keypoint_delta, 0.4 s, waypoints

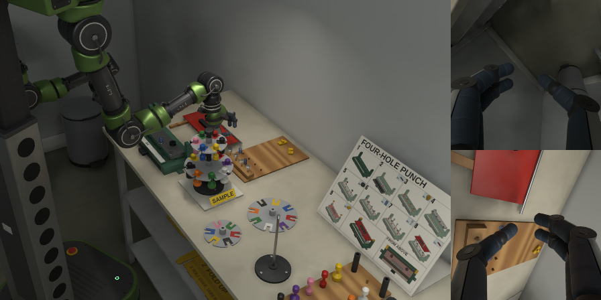R 42 1137 1716, 45 79 42, 37 -59 72, 22, tips 0 -20 146, 12 19 147, -12 19 146. L -467 1208 1995, 19 94 28, -98 15 16, 32, tips 0 25 145, 12 -24 147, -12 -24 146. Base. Camera 2038, 1 58 81, 100 -2 0

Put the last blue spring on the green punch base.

R566498481451524458399549485t500500500i500501501m500499500 L500500500t500501500i500501500m500500500 B500500500
